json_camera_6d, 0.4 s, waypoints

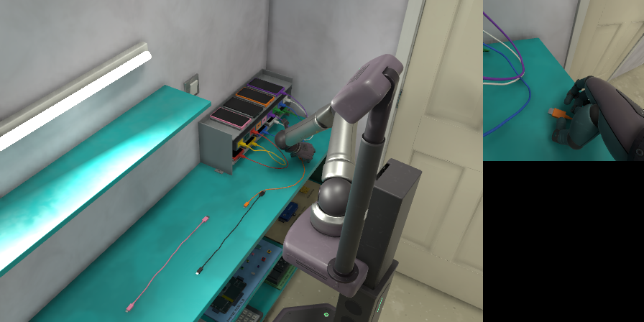R 264 -23 2139, -8 41 91, 99 -9 13, 14, tips 17 27 106, 17 68 108, 7 43 74, -10 40 66, -21 39 59. Base. Camera 2165, 1 -77 -64
{"arm": {"position": [0.264, -0.023, 2.139], "rotation": [-0.133, -0.907, 0.401, 0.988, -0.089, 0.126], "gripper": 0.014, "thumb": [0.017, 0.027, 0.106], "index": [0.017, 0.068, 0.108], "middle": [0.007, 0.043, 0.074], "ring": [-0.010, 0.040, 0.066], "little": [-0.021, 0.039, 0.059]}, "base": [0.000, 0.000, 0.000]}

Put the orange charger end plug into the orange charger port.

{"arm": {"position": [0.263, -0.010, 2.154], "rotation": [-0.151, -0.905, 0.397, 0.984, -0.100, 0.147], "gripper": 0.015, "thumb": [0.017, 0.025, 0.106], "index": [0.017, 0.067, 0.108], "middle": [0.007, 0.044, 0.074], "ring": [-0.010, 0.040, 0.066], "little": [-0.022, 0.040, 0.058]}, "base": [0.000, 0.000, 0.001]}
